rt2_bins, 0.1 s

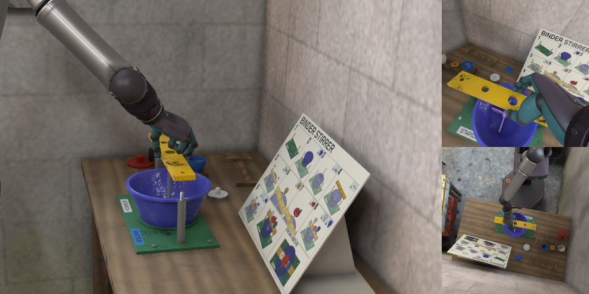R 541 -74 179, 5 37 -93, 99 -14 0, 41, tips 14 19 124, 23 76 125, 6 76 125, -10 43 56, -22 42 51. Base. Camera -10 -1604 746, 39 87 -32, 92 -39 4

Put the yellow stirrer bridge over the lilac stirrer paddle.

0 128 128 122 129 128 128 184 128 128 128 128 128 128 128 128 128 128 128 128 128 128 128 128 128 128
